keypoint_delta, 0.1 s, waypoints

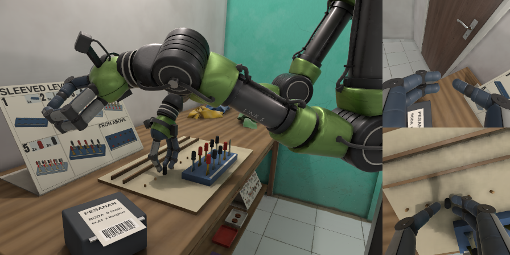R -70 324 735, 0 100 0, 59 0 81, 20, tips 0 -19 146, 12 18 147, -12 18 146. L -229 102 421, -84 51 -20, -39 -32 86, 20, tips 0 19 130, 12 -18 131, -12 -18 130. Base. Camera 364, 1 27 96, 100 -4 0

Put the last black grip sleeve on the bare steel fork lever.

R500503500498501496503501504t500499500i500501500m500500500 L501501500501499497497496504t500500500i500500500m500500500 B500500500
